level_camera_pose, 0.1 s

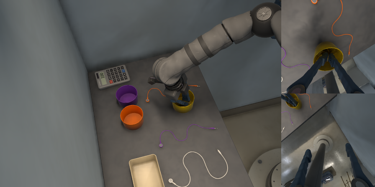R 394 736 795, 0 100 0, 23 0 97, 124. L 72 999 663, 27 95 13, 48 -25 84, 3. Camera 1032, -9 81 58, 99 11 0
R599684449500600500523500597124 L518750416527595513548475584003

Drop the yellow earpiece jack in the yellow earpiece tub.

L518750416527595513548475584018
